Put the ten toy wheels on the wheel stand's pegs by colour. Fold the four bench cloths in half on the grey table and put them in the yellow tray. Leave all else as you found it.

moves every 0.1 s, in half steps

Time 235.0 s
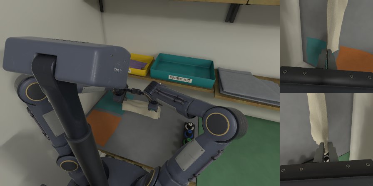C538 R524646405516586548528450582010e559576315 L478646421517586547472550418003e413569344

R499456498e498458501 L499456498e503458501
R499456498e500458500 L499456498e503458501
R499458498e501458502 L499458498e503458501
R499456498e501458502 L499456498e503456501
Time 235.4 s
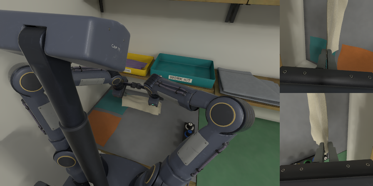C538 R524637405516586548528450582010e559567315 L478637421517586548472550418003e413559344

R499454498e500456500 L499456498e501456502
R499456498e499456503 L499456498e503456501
R499456498e501456502 L499456498e503456501
R499456498e501458502 L499456498e500458500
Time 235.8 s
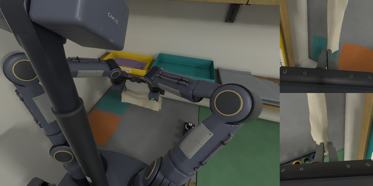C538 R524628405516586548528450582010e559558315 L478628421517586547472550418003e413550344

R499456498e500458500 L499456498e501458502
R499456498e500458500 L499456498e500458500
R499456498e500458500 L499456498e502458499
R499456498e500458500 L499456498e502458499
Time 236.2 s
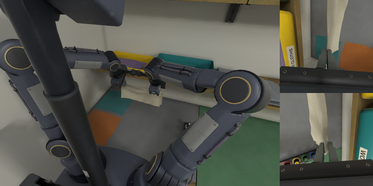C538 R524618405516586548528450582010e559549315 L478618421517586548472550418003e413541344

R499460498e501458502 L499458498e503458501
R499458498e501458502 L499458498e501456502
R499458498e501458502 L499458498e501458502
R499456498e500458500 L499456498e500458500
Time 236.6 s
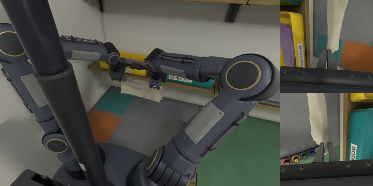C538 R524609405516586548528450582010e559540316 L478610421517586547472550418003e413532344

R499456498e500458500 L499456498e502458499
R499456498e500458500 L499458498e502458499
R499464498e501460502 L499464498e503458501
R499470498e502460506 L499470498e507458501
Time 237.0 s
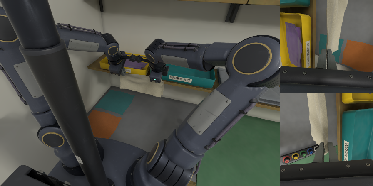C538 R524601405516586548528450582010e559531316 L478601421517586548472550418003e414523344

R499480498e502472504 L499480498e505470502
R501490497 L501490497
hold
R498496496
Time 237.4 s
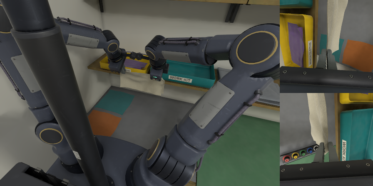C538 R524598405516586548528450582010e559527316 L478599421517586548472550418003e414519345

hold
hold
hold
R498492505 L495492504502500499500
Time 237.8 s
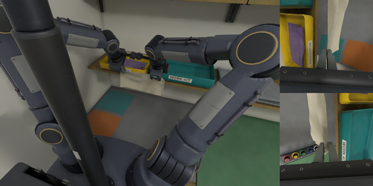C538 R524598405516586548528450582010e559527316 L478599421517586548472550418003e414519345

R495486515502500499500 L493484514504500498500
R492476527506500498500 L491474525506498498500
R489468537507500497500 L489466535506498500500
R486460545509500496500 L484460546508500499500
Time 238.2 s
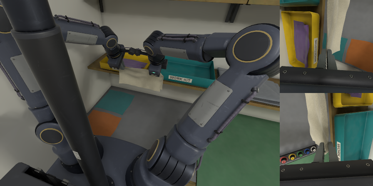C538 R523594411517585550527447580010e559528320 L476594427517585550473553420003e413519345

R483456553509500496500 L483456553510500498500
R482454555511500495500 L482452555513500495500
R482456555516500496500 L481452553515500494500
R479454554517500495500 L479452554517500495500
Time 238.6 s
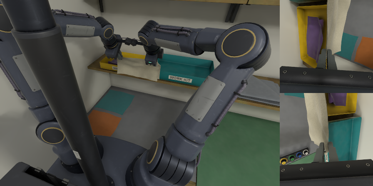C538 R519585423520580557526440576010e556530329 L473585439520580557475560424003e413520346

R477452555519500494500 L477452555519500494500
R477454555517500495500 L477454555517500495500
R477456555517500495500 L477454555517500495500
R478456557517500493500 L479458559517500495500
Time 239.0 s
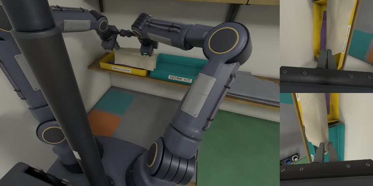C538 R514575435523572566523430568010e552531337 L468575451523571566477570433003e412520347

R480462560517500493500 L480462560517500493500
R481472564516500496500e477520549 L481470564515500494500
R484482565514500496500e478524550 L484480565514498496500
R487492566512500497500 L485492567512498497500
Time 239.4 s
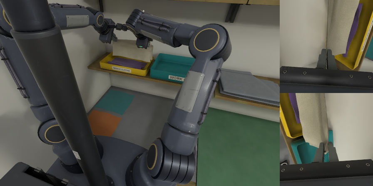C538 R510569449525563573521423560010e546535347 L464569465525563574480578440003e416520351

R487498568511500495500 L487500568512500497500
R487502568511500495500 L485504569511500495500
R488504570512500497500 L487504568509500496500
R490506569512498497500 L490504569509500496500
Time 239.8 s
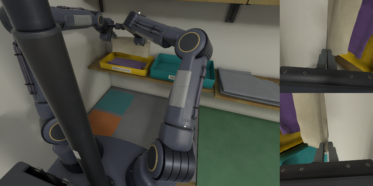C538 R508570465527557577519418554010e539541357 L461570480526557578482582446003e421522361

R492508568511498495500 L492506568512500497500
R495510567509500496500 L495510567512500497500
R502514566508500499500 L501514565507500497500
R506514560506500500500 L505516559506500498500
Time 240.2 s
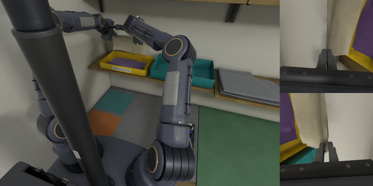C538 R506573480528552581517414549010e532549366 L460573496527552581484586451003e423528373

R509514548506500498500 L507514549506500498500
R507510532506500498500 L508508534506500498500
R506506519 L506504519
R504500509 L503500507
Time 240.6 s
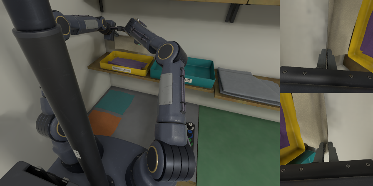C538 R508575489529549582516413546010e528554371 L461575504528549582485587453003e424532381

L503498501503500501500
hold
hold
hold
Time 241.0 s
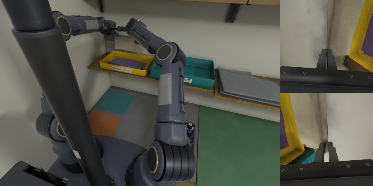C538 R508575489529549583515413546010e527555371 L461575505528548583484588454003e425532381

hold
hold
R502498495 L502496495
R504498494 L504496494
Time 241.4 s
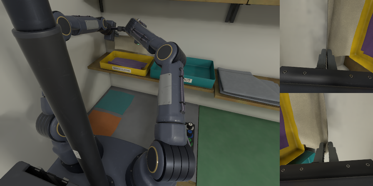C538 R508575489529549582516413546010e527555371 L461575505528548583484588454003e425532381

R504498494
Re506506504
hold
hold
